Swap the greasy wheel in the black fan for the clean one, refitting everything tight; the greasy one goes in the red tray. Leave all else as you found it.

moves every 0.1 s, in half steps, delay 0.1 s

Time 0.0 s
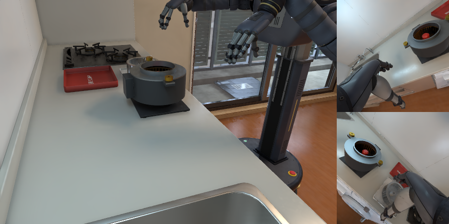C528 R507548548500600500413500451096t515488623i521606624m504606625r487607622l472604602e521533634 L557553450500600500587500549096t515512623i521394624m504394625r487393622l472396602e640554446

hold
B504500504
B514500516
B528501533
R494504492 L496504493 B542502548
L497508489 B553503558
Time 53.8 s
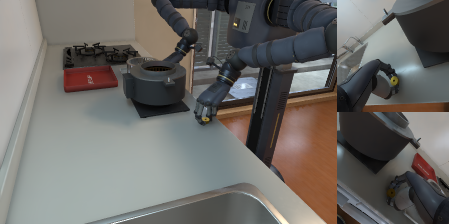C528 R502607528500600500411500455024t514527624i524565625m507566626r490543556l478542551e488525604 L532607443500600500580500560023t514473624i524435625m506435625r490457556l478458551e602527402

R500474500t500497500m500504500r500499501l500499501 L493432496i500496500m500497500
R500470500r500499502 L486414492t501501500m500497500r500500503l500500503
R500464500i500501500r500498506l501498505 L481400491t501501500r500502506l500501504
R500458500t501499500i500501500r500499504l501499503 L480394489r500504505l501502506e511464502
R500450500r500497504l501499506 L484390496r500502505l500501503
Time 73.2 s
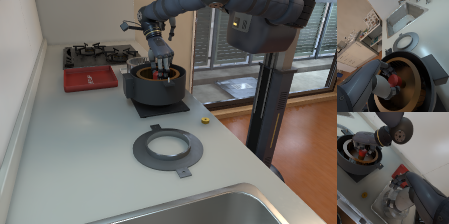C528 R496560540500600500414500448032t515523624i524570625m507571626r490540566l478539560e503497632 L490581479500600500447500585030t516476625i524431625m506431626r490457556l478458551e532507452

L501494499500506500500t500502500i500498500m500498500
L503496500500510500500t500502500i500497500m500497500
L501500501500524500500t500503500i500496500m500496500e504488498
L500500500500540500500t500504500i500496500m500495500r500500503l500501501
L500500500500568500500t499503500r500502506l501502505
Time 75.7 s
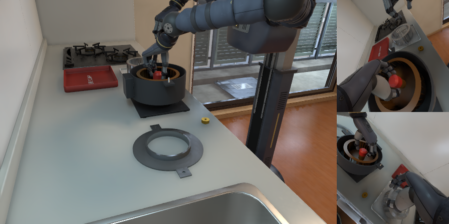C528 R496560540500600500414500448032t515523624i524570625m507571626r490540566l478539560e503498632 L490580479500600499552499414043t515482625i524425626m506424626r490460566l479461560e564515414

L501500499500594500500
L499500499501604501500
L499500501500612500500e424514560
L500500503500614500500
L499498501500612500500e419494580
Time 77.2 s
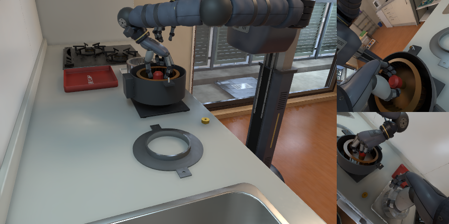C528 R496560540500600500414500448032t515523624i524570625m507571626r490540566l478539560e503498632 L490580479500600500400500505043t515482625i524425626m506424626r490460566l479461560e532520448

hold
hold
L500502500
hold
L500502500
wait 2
Lt500495500i499505500m501505500
L500500500501498501500t500494500i499506500m501506500
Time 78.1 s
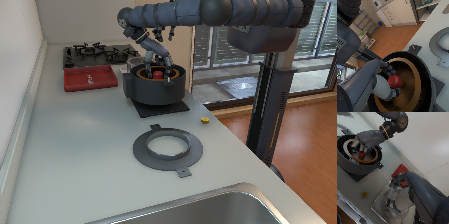C528 R496560540500600500414500448032t515523624i524570625m507571626r490540566l478539560e503498632 L490581479500600500400500505043t515482625i524425626m506424626r490460566l479461560e532520448

L500500500501496501500t500494500i500506500m500506500
L500500500500492500500t500498499i500501500m500502499
L501500501500480500500t501489498i500504499m500504498r500500499l500500499
L501500501500464500500t502480495i499509498m500508497r500500497l501500497
L501498499500432500500t503475493i498512497m499511496e516504468
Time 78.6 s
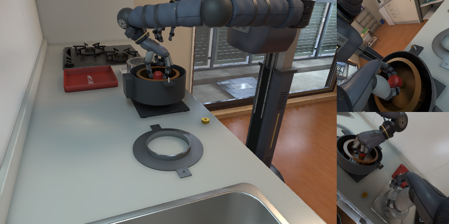C528 R496560540500600500414500448032t515523624i524570625m507571626r490540566l478539560e503498632 L490581479500600500400500494032t515477625i524430625m507430625r490460565l478461559e533521446

L501498499500404500500t503478494i498510498m499509497r500500497l501499497
L501498499500390500500t503476493i498511497m500510497r500500497e546502431
L501498499501388501500t504477493l500500498
L503498500501388501500r500500497l500500498e571496416
L503498500501386501500l500500498
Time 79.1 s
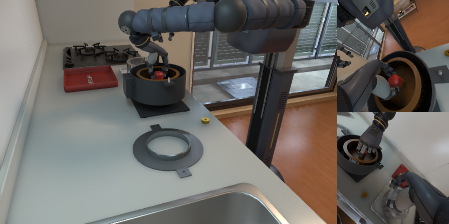C528 R496560540500600500414500448032t515523624i524570625m507571626r490540566l478539560e503498632 L489581479500600499434499425030t514476624i524430625m506431625r490460561l479460555e541522434

L503498500500386500500r500499497l500499498e580482427
L503498500501388501500
L503498500501394501500r500499498l500499498e571464451
L501498501501402501500e552446472
L501498501501416501500e534430491
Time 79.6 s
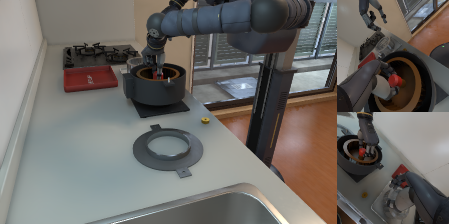C528 R496560540500600500414500448032t515523624i524570625m507571626r490540566l478539560e503498632 L489581478500600499529499404030t514476624i524430625m506431625r490459557l478459552e560517416

L501498501501434501500r499499499
L501498501500444500500
L501498501499448501500
L503498503499448501500e496452519
L503498503499446499500t504483496i499509498m500507498r500498499e496492504
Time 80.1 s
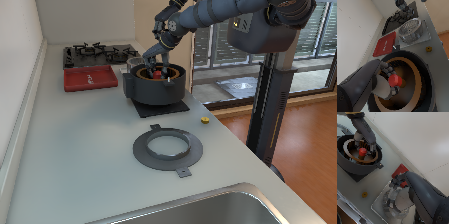C528 R496560540500600500414500448032t515523624i524570625m507571626r490540566l478539560e503498632 L490581478500600500579500439030t514476624i524430625m506431625r490458556l478459551e565500417

L503500503501442499500t505482495e497526492
L501500501500442500500t505480494i498511497m499509497e494544489
L500500503500432500500t506478493i498512496m499510496e483558495
L500498503500410500500e462552511
L500498503500392500500
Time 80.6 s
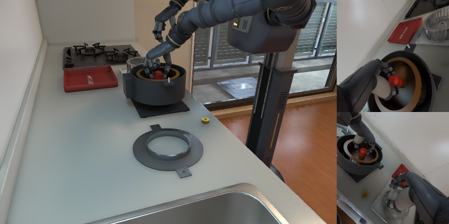C528 R496560540500600500414500448032t515523624i524570625m507571626r490540566l478539560e503498632 L490581478500600500599500488030t515476624i524430625m506431625r490457556l478459551e563506416

L500498503499386501500t504478494i498513497e421504560
L497498503497386500500
L499496501499386499500e423496579
L499496501499386499500e432498578
L499498501499386499500e440492581
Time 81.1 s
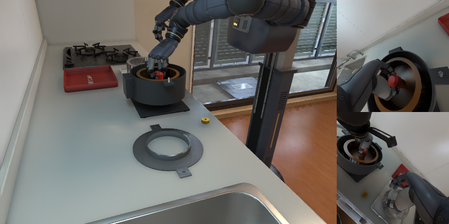C528 R496560540500600500414500448032t515523624i524570625m507571626r490540566l478539560e503497632 L490581479500600501556499583030t515476624i523430625m505432624r490457556l478459551e542509435

L499498501499386499500t504477493i499512497m501508498e451478581
L500496500499386499500e461486570
L500496500499396499500e471492557
L499498499500418497500e481496540
L499498499501446499500e489494526
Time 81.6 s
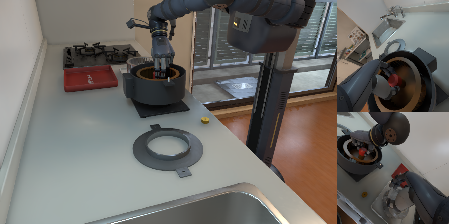C528 R496560540500600500414500448032t515523624i524570625m507571626r490540566l478539560e503498632 L490581479499600500469500595030t514476624i524430625m506431625r490457556l478459551e533507449

L500496497501474499500
hold
hold
L500498497500502500500t503487497i499507498m500505498
L500498497500510500500t500499500i500501500m500501500
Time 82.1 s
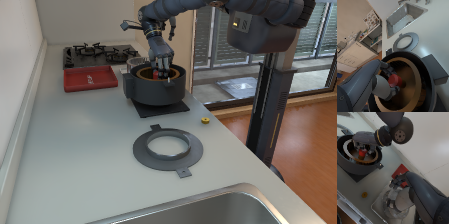C528 R496560540500600500414500448032t515523624i524570625m507571626r490540566l478539560e503498632 L490581479500600500447500585030t514476624i524430625m506431625r490457556l478459551e532506452

L499498499500526500500t500501500i500499500m500499500
L499498499501544499500t500502500i500497500m500497500
L500498500501572499500t500503500i500496500m500496500
L503500500500596497500t500503500m500496500e525470468
L503500500500608500500
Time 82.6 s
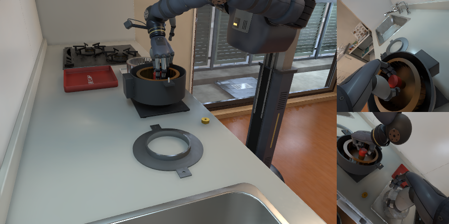C528 R496560540500600500414500448032t515523624i524570625m507571626r490540566l478539560e503498632 L489580479500600500478500597037t514479624i524427625m506428625r490457556l478459551e534503449

L503498500500612500500t501502500r500502504l500501502e544468448
L503498500500612500500t501501500i500499500l501502505
L500500500500610500500r500502507l500501504e559484432
L500500500500610500500r500501504
L501500499500610500500l500500502e571500427
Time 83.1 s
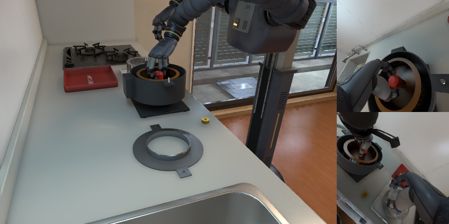C528 R496560540500600500414500448032t515523624i524570625m507571626r490540566l478539560e503498632 L490580479500600500578500563042t515482624i524425625m506425625r490459562l478460555e550496431

L501500499500608500500r500500502
L500500500503604500500e564502447
L499500499503584500500r500500502l501500502e543490472
L497498497501562501500r500500502e524474495
L499500499500550500500
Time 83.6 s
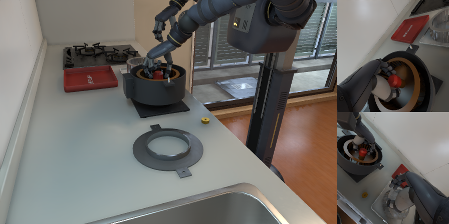C528 R496560540500600500414500448032t515523624i524570625m507571626r490540566l478539560e503498632 L490580479500600500599499484042t515482624i524425625m506425625r490459564l478460558e562496421

L499500499500548500500l500500501
L497500497500548500500e507518487
L496498499500550500500e510556469
L499500499500552500500e510580463
L501500499500552500500e506584470
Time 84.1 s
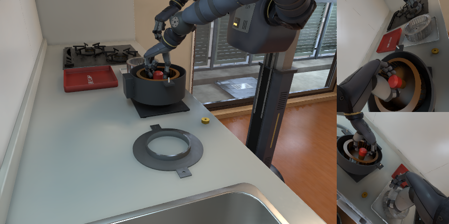C528 R496560540500600500414500448032t515523624i524570625m507571626r490540566l478539560e503498632 L490580479500600499582499442042t515482624i524425625m506425625r490459566l478460559e564498419

L501500499500554500500e499586480
L501500501500568500500e490598490
L501500501500584500500
L499502499501596501500
L497500500501606501500
